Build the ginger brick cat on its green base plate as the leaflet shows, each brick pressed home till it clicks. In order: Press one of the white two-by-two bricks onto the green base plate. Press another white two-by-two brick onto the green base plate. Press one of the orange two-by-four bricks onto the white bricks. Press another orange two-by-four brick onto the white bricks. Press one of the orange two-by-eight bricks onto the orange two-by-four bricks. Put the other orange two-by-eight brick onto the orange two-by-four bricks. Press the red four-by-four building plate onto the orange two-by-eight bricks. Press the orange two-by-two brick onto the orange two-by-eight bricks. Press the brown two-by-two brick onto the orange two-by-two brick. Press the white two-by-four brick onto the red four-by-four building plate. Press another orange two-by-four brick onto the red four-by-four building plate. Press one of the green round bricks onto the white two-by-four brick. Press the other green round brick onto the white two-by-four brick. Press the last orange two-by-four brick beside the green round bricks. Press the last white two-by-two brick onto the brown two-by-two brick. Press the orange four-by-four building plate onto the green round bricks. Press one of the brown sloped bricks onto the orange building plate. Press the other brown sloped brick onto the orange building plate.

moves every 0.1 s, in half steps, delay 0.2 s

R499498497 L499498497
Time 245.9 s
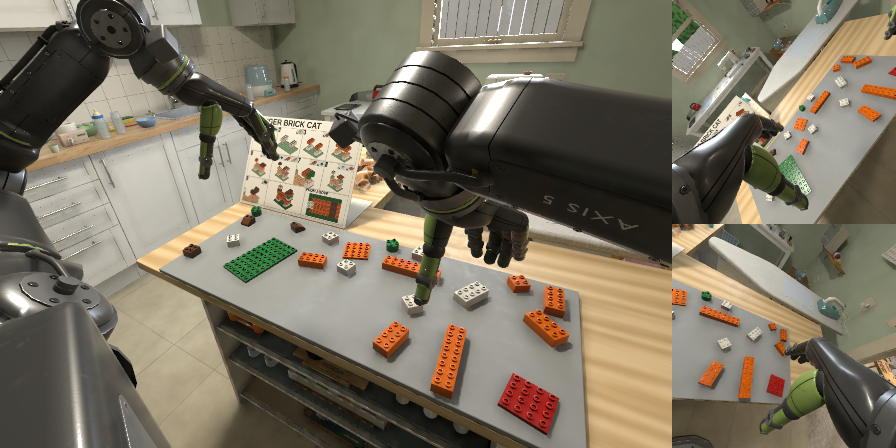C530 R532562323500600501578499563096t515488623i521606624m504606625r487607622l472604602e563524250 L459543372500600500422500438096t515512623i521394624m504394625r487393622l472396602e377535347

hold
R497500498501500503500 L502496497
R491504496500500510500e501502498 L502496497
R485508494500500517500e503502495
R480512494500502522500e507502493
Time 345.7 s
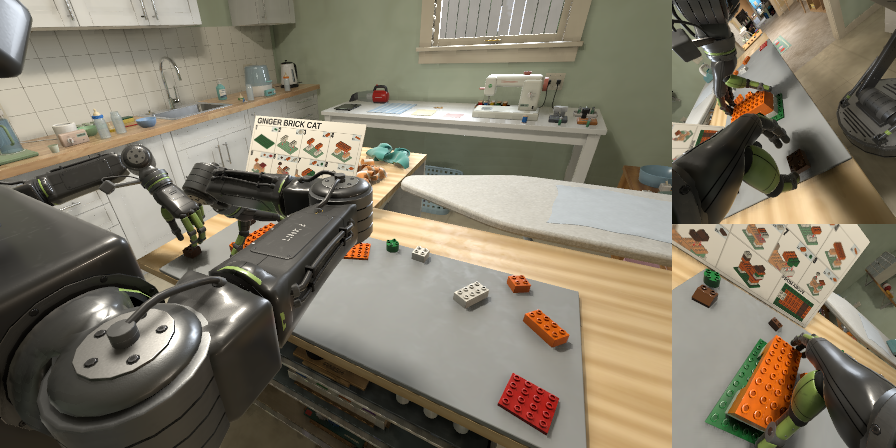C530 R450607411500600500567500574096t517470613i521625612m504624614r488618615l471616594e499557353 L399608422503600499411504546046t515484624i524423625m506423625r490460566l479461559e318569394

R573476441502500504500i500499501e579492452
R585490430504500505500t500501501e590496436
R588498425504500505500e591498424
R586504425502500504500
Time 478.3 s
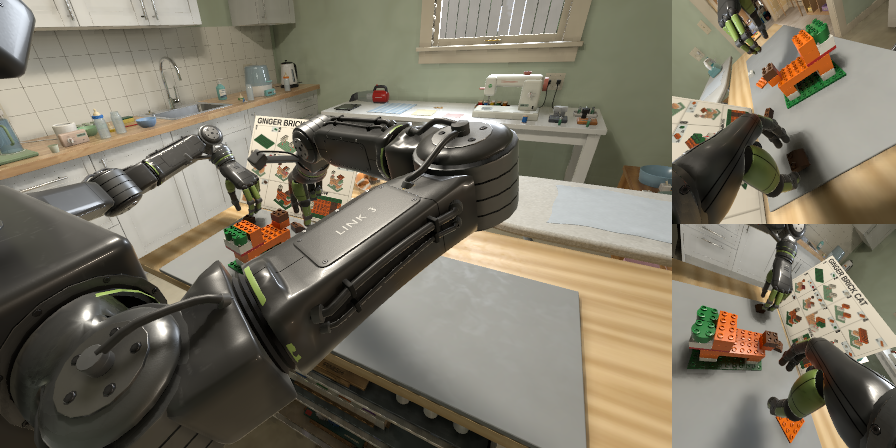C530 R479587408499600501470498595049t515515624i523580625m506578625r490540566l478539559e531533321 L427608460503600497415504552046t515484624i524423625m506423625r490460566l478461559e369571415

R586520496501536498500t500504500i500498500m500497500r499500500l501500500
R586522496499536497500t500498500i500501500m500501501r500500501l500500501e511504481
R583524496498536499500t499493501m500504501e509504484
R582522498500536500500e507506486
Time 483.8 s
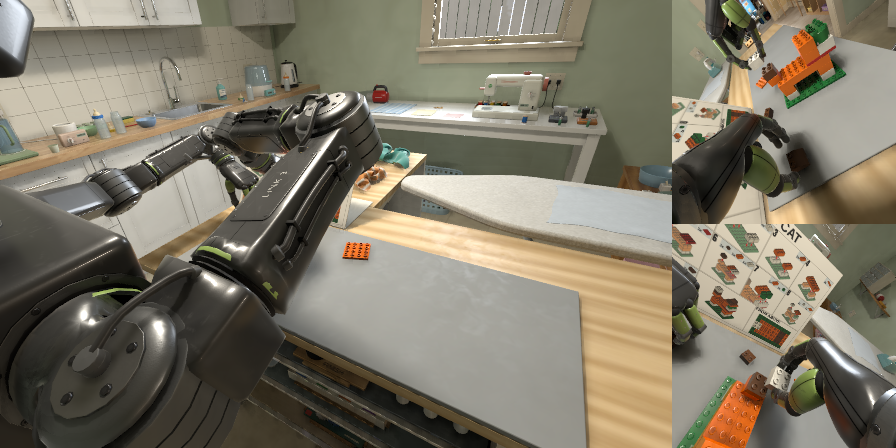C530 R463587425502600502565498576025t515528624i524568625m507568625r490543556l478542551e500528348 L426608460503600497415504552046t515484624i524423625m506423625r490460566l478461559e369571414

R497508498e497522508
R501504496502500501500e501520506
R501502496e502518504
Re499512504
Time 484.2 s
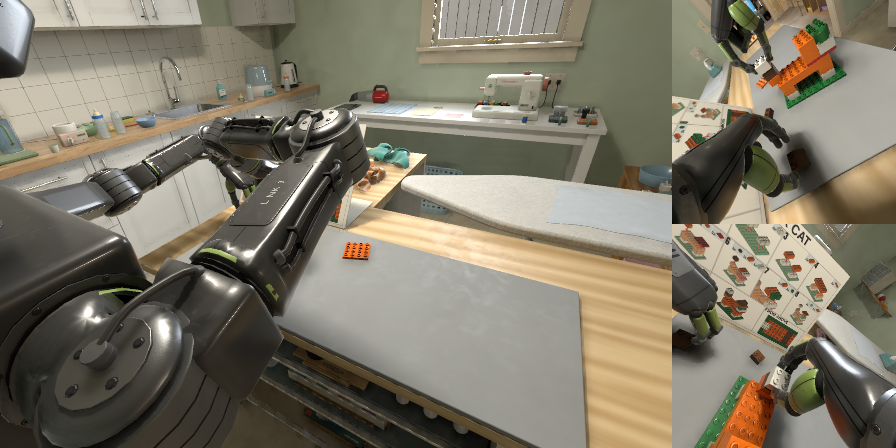C530 R459589426502600502566498575025t515528624i524568625m507568625r490543556l478542551e496534352 L427608461503600497415504552046t515484624i524423625m506423625r490460566l478461559e369571415

hold
hold
hold
R505500493
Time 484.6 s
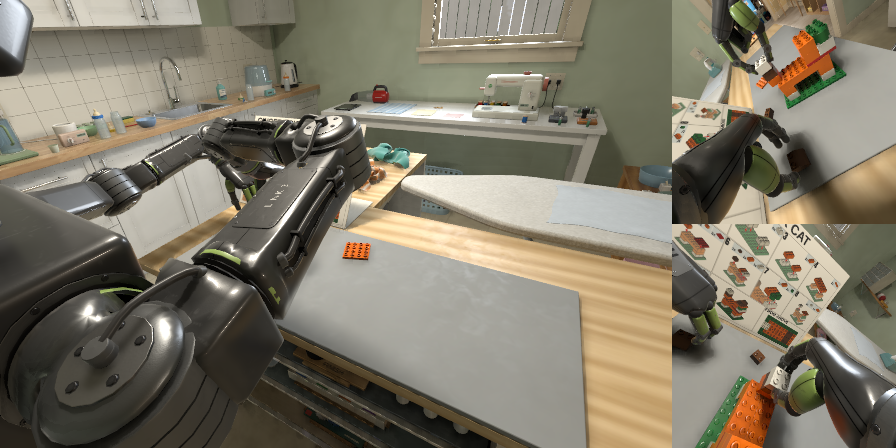C530 R459589426501600502566497575025t515528624i524568625m507568625r490543556l478542551e497536352 L426608460503600498415504552046t515484624i524423625m506423625r490460566l478461559e369571415

R507500493500498500500e507514500
R508502496e506520502
R503504499e499520504
R500502500e497514505
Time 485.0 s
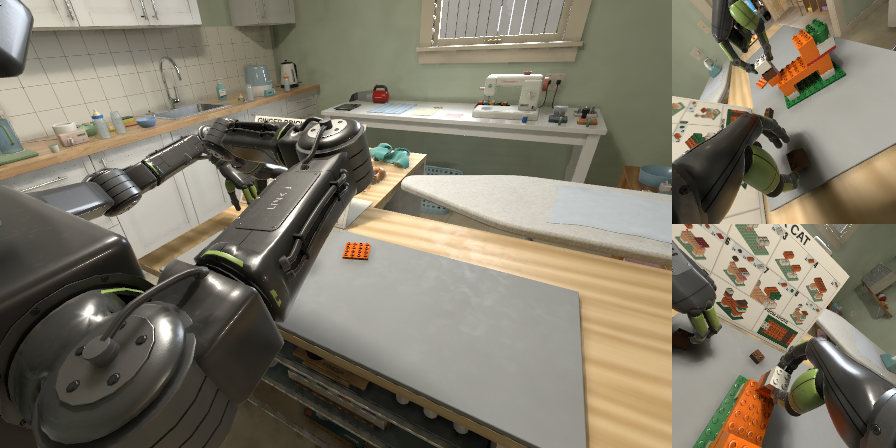C530 R459589426501600502565497576025t515528624i524568625m507568625r490543556l478542551e498537352 L426608460503600497415504552046t515484624i524423625m506423625r490460566l478461559e369571414

R497500498
hold
R499500494
R500502493
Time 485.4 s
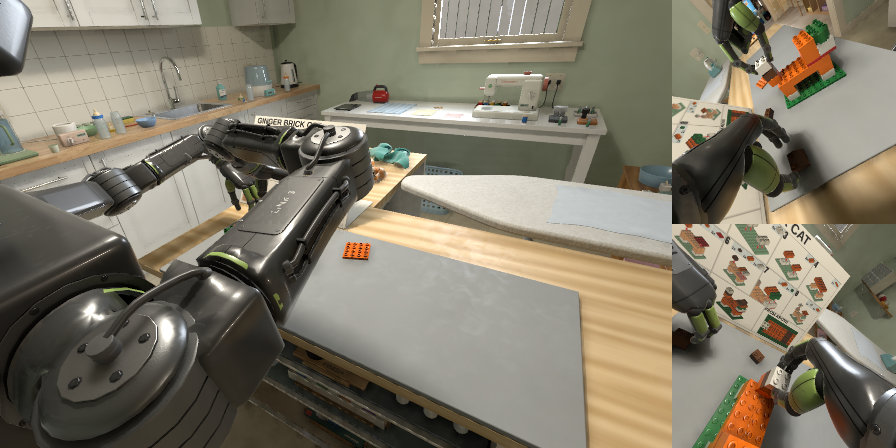C530 R460589426501600502565498576025t515528624i524568625m507568625r490543556l478542551e498539352 L427608460503600498415504552046t515484624i524423625m506423625r490460566l478461559e369571414

R503502495
R502502497
R501504498
R499510497
R499516497502500497500e498518503
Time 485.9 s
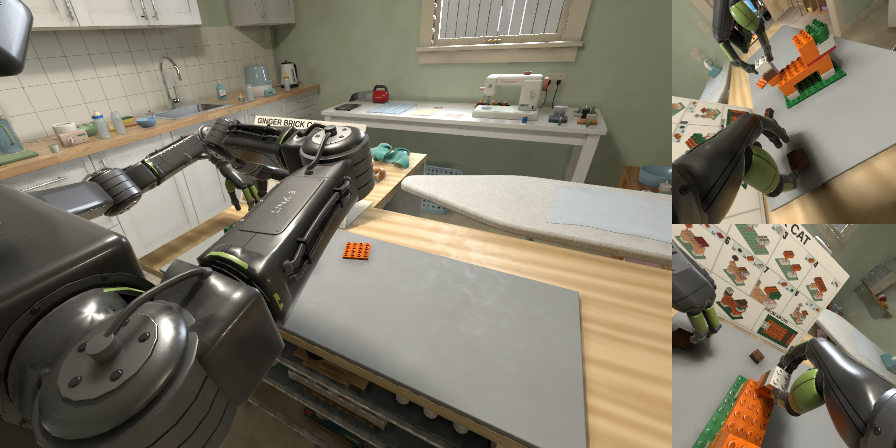C530 R460589426501600502565497576025t515528624i524568625m507568625r490543556l478542551e499539352 L426608460503600497415504552046t515484624i524423625m506423625r490460566l478461559e369571414

R499520497503500495500e501528503
R499520497504500498500e499526504
R499520497501500498500e502518501
hold
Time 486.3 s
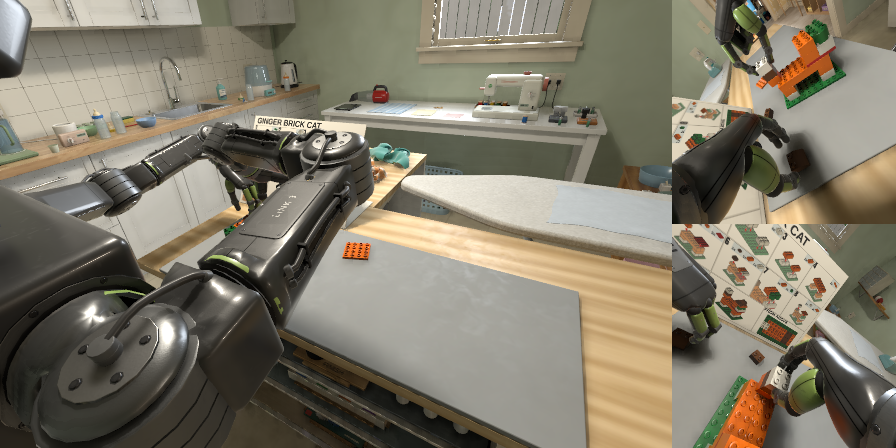C530 R460590426503600505565494576025t515528624i524568625m507568625r490543556l478542551e499542352 L426608460503600498415504552046t515484624i524423625m506423625r490460566l478461559e369571415

R501520498497500501500
R501520498496500502500
hold
hold
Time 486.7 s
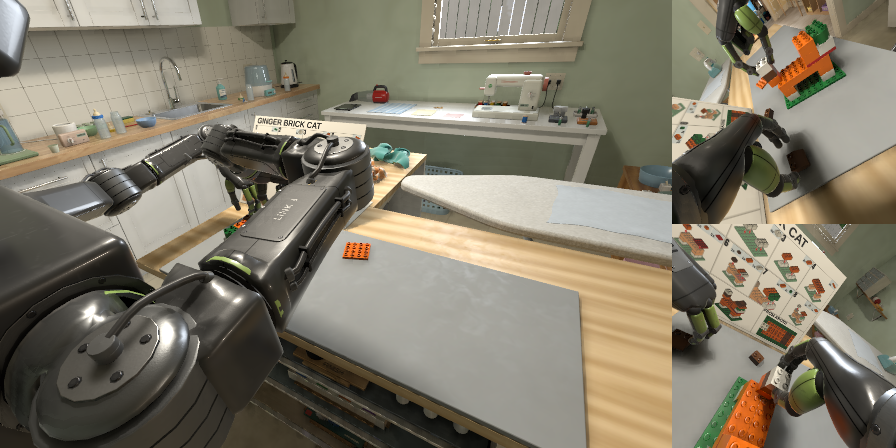C530 R459590426504600506565493575025t515528624i524568625m507568625r490543556l478542551e499543352 L427608460503600498415504552046t515484624i524423625m506423625r490460566l478461559e369571415

R501512496t502520494i499490498m499490497
R501506496t500501500i500500501m500499500
R501504496t500498500i500502500m500502500
R501504496t500496500i500504500m500504500
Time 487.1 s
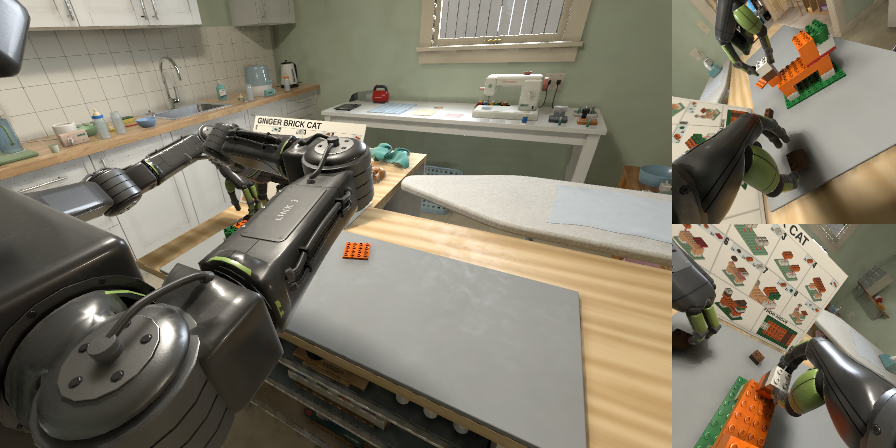C530 R460590426503600505565495575026t515527624i524568625m506568625r490543556l478542551e499543352 L426608460503600498415504552046t515484624i524423625m506423625r490460566l478461559e369571415

R501498496t500490500i500509500m500509500r500499502l500499501
R501486496t500490500i500509500m500509500r500497503l501498505
R506468495t500494500i500504500m500504500r500499505l500499503
R517456493502496501500r500499503l501498505
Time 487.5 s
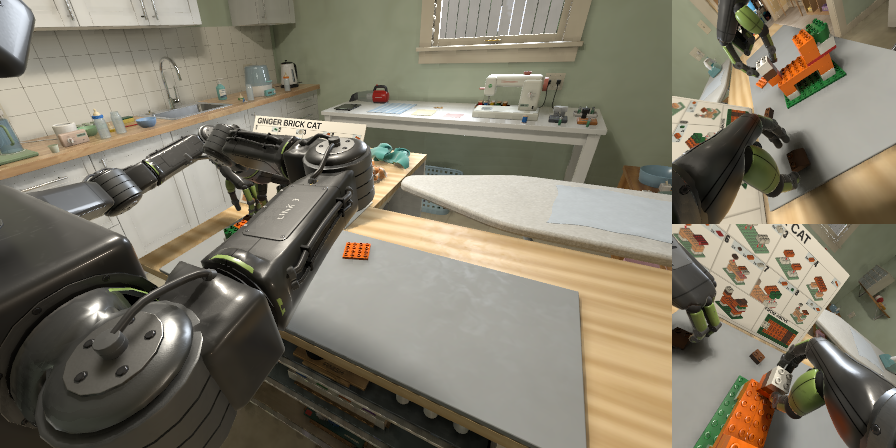C530 R460591426503600504565495576035t515522624i524572625m506572625r490543556l478542551e499543352 L427608461503600497415504552046t515484624i524423625m506423625r490460566l478461559e369571415

R552460488503486507500t500501500r500501505l500499504
R587474480503478509500r500499505
R604496477504472512500e603518428
R604518477504470515500r500500502l501500501e594528424
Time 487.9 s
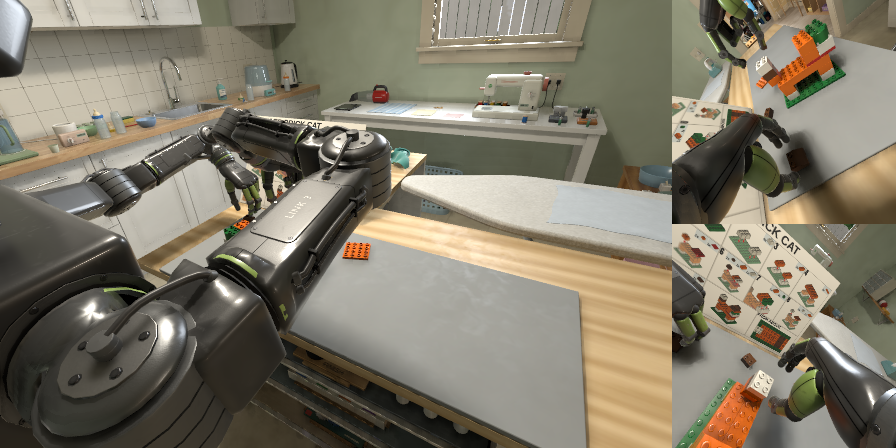C530 R467583424500600505560496580045t515516624i524577625m506577625r490541562l478539558e505540349 L426608461503600497415504552046t515484624i524423625m506423625r490460566l478461559e369571414

R598536478504472515500r500500501
R590548479503472514500r500500501
R586558481503472514500
R580564482503474514500
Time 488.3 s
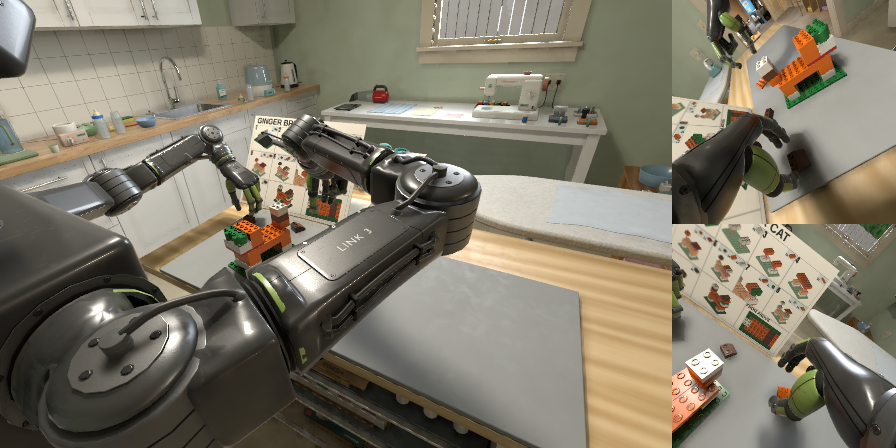C530 R489589420488599507541499591045t515517624i524577625m506576625r490541565l479539559e526546332 L427608460503600498415504552046t515484624i524423625m506423625r490460566l478461559e369571415

R567566483501476513500
R550560488500480510500
R528542495501488506500e505522486
R509526497
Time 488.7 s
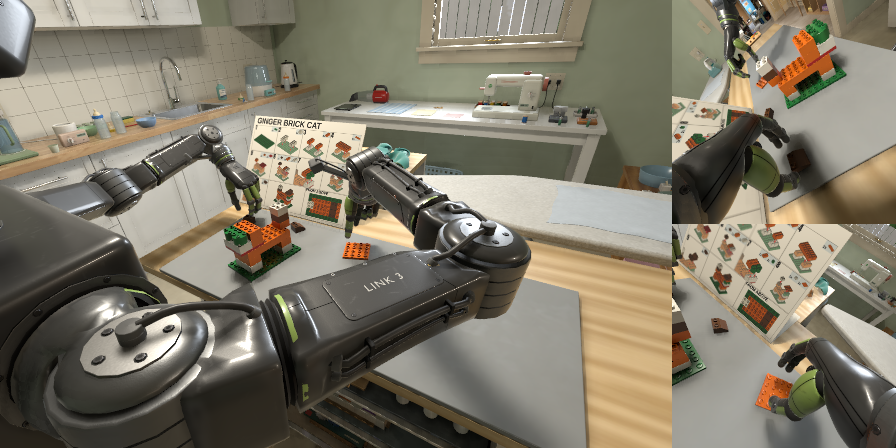C530 R505603416477597504522502597045t515517624i524577625m506576625r490540566l479539559e535558319 L427608460503600498415504552046t515484624i524423625m506423625r490460566l478461559e369571414

R499512497
R499504497
hold
hold
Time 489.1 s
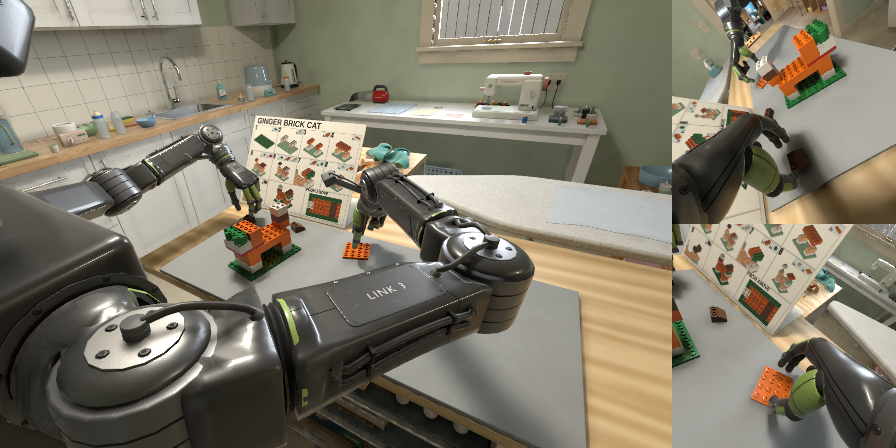C530 R507609416476597503519502598045t515517624i524577625m506576625r490540566l479539559e536561317 L427608460503600498415504552046t515484624i524423625m506423625r490460566l478461559e369571414

hold
Ri499501501m500499500
Rt500493502i498509502m499491497
Rt500483502i495519501m498475480
Rt500476500i493522499m499469460
Rt501478497i494520496m501479460
